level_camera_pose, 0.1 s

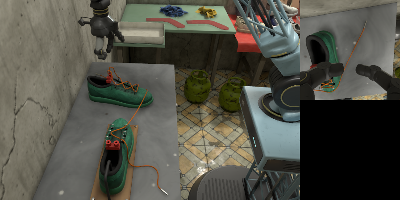R -185 535 926, 1 100 1, 25 -2 97, 22, tips 0 -24 158, 30 125 157, 0 21 160, -30 124 157. Camera 701, 1 65 76, 100 -1 0
R454634482501600501525498597022t500500500i500500500m500500500r500500500

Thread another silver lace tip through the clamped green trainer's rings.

R450646490501600501556499583022i500500501
